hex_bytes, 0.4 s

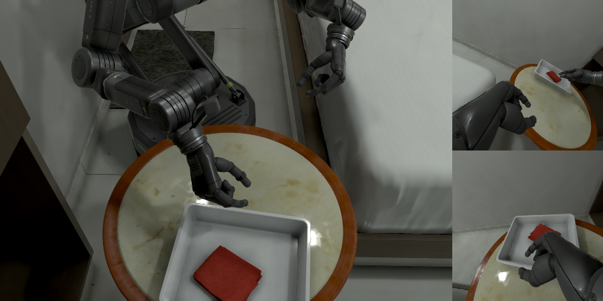R 38 637 458, 77 64 4, -16 26 -95, 15, tips 15 26 124, 15 67 125, 6 44 74, -10 40 66, -22 39 60. L 204 600 756, -77 55 -31, -46 -16 87, 10, tips 15 -28 125, 15 -64 125, 6 -44 74, -10 -41 66, -21 -39 59. Camera 1274, 0 74 67, 100 0 0

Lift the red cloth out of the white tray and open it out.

86DABA7CF5196C1943D848008008008008008008008008008008008008008008007E766388D88368682DE3C800800800800800800800800800800800800800800800
